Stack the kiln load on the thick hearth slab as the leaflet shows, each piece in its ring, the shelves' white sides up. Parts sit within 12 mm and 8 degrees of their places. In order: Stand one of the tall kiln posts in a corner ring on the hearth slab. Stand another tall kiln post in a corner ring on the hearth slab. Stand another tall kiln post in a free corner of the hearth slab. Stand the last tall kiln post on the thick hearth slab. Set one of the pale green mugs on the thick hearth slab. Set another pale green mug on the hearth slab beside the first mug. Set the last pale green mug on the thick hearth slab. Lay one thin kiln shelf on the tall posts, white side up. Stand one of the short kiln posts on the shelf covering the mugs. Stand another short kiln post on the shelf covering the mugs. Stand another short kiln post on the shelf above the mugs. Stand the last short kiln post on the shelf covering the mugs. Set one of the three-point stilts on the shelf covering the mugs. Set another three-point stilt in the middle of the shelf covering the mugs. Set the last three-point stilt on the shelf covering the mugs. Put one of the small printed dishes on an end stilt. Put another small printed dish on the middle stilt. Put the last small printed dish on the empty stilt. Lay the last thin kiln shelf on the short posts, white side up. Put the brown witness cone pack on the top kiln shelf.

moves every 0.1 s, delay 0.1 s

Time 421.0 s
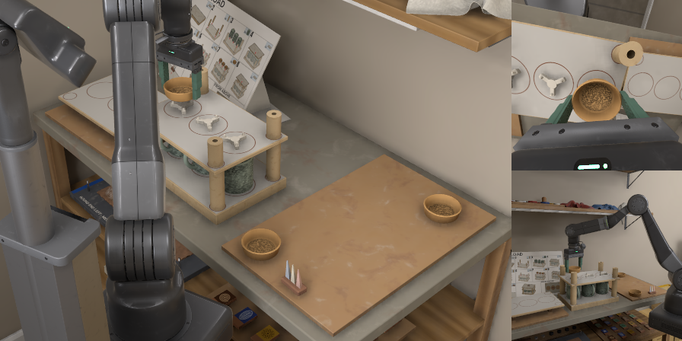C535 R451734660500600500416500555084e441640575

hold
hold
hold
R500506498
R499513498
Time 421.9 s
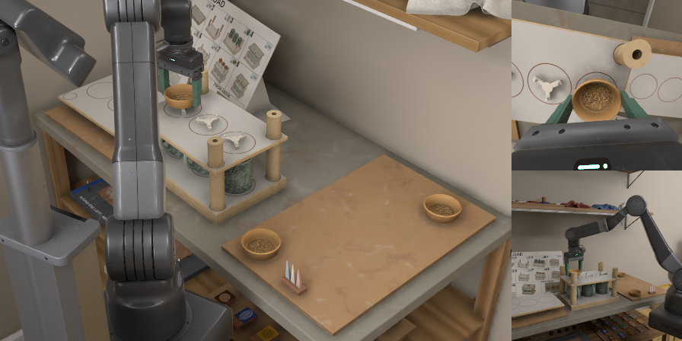C535 R451739660500600500416500555084e441641576

hold
R500500499
hold
hold
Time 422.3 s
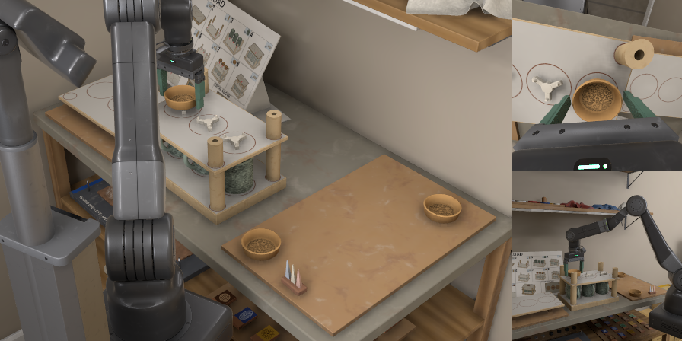C535 R451740660500600500416500555099e441641576

hold
R501486498500500500511
R502473497
R506466488
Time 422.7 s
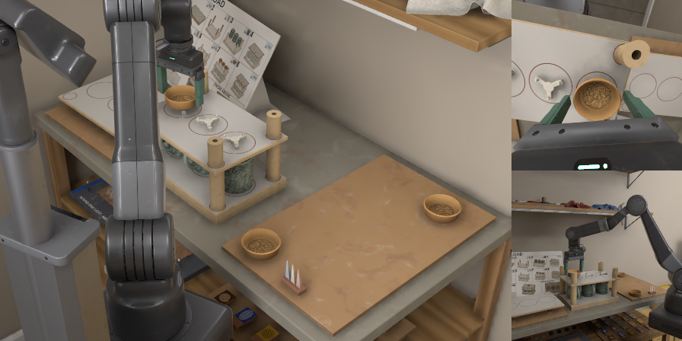C535 R451736660500600500416500555099e441641576

R512465477
R519470464500499500500
R523478456
R525485452500499500500
